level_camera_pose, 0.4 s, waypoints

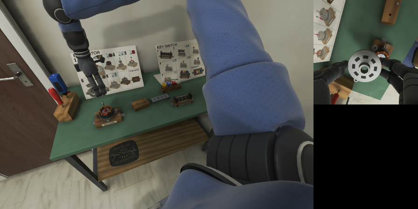R -316 395 533, 0 100 1, 63 1 -77, 76, tips 0 -54 176, 15 45 175, -15 45 176. Base. Camera 569, 0 69 73, 100 0 0
R421599383500600501563501423076t500500500i500500500m500500500 B500500500

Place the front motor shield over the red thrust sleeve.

R429600370500600500570500429061t500519498i500487498m500486498
